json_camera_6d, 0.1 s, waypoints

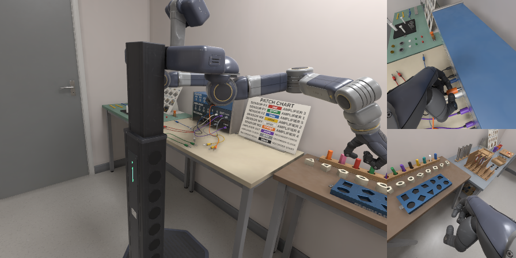R 493 97 610, -4 72 69, 89 34 -31, 10, tips 17 29 106, 18 65 108, 6 43 74, -10 40 66, -21 39 59. L 171 -176 1577, 39 85 36, 67 1 -74, 0, tips 17 -37 105, 19 -59 107, 7 -45 63, -10 -43 55, -22 -42 51. Base. Camera 496, 6 -95 -30
{"right": {"position": [0.493, 0.097, 0.610], "rotation": [0.455, -0.603, 0.655, 0.890, 0.339, -0.306], "gripper": 0.010, "thumb": [0.017, 0.029, 0.106], "index": [0.018, 0.065, 0.108], "middle": [0.006, 0.043, 0.074], "ring": [-0.010, 0.040, 0.066], "little": [-0.021, 0.039, 0.059]}, "left": {"position": [0.171, -0.176, 1.577], "rotation": [0.631, -0.531, 0.566, 0.672, 0.009, -0.741], "gripper": 0.000, "thumb": [0.017, -0.037, 0.105], "index": [0.019, -0.059, 0.107], "middle": [0.007, -0.045, 0.063], "ring": [-0.010, -0.043, 0.055], "little": [-0.022, -0.042, 0.051]}, "base": [0.000, 0.000, 0.000]}

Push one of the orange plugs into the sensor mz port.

{"right": {"position": [0.494, 0.096, 0.612], "rotation": [0.456, -0.602, 0.656, 0.889, 0.340, -0.306], "gripper": 0.010, "thumb": [0.017, 0.029, 0.106], "index": [0.017, 0.066, 0.107], "middle": [0.006, 0.043, 0.075], "ring": [-0.010, 0.041, 0.065], "little": [-0.022, 0.039, 0.059]}, "left": {"position": [0.179, -0.177, 1.583], "rotation": [0.632, -0.536, 0.560, 0.668, 0.010, -0.745], "gripper": 0.000, "thumb": [0.021, -0.056, 0.093], "index": [0.022, -0.040, 0.094], "middle": [0.007, -0.045, 0.063], "ring": [-0.010, -0.043, 0.055], "little": [-0.022, -0.042, 0.051]}, "base": [0.000, 0.000, 0.000]}
